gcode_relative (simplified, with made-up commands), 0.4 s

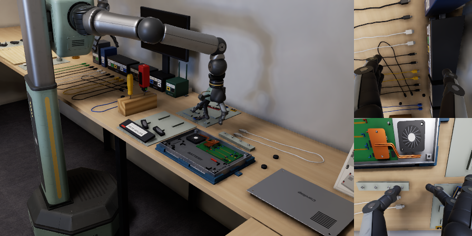R 473 -635 865, -1 -2 -100, -24 97 -1, 54, tips 0 -36 145, 23 103 129, 0 35 146, -23 102 129. L 357 377 965, 0 0 -100, 100 0 0, 126, tips 0 76 145, 23 -74 147, 0 -74 147, -23 -74 147. Base. Camera -400 -1792 1532, 46 78 -42, 87 -50 2

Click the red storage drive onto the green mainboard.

T1 G91 G1 X54.2 Y74.9 Z1.2 A0.0 B-0.3 C1.7 S66.4
T1 M100 (middle) 0.0 1.3 0.0
T2 G91 G1 X0.0 Y0.3 Z-0.1
